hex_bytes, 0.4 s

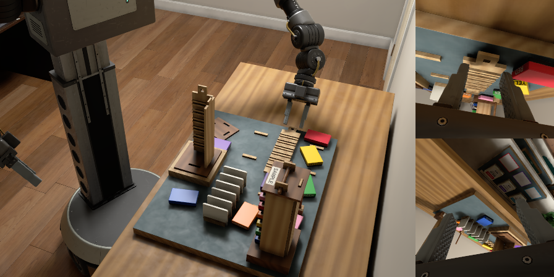R -420 750 755, 60 79 -9, -49 45 74, 77. L 276 877 1127, -26 72 -64, 93 0 -38, 41. Base. Camera 1756, 0 64 77, 100 0 0

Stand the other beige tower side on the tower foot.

8008008008008008004D28A57F8890800800800A1B800800800
